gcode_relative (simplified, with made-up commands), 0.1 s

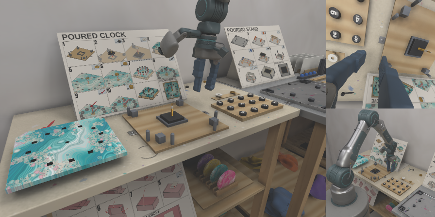R 578 -111 67, 6 12 -99, 44 89 13, 38. Base. Camera 253 497 280, 57 -72 -39, -79 -62 -2

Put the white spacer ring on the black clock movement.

G91 G1 X-2.1 Y-27.0 Z-6.0 A-0.1 B-0.4 C-0.3 S38.0
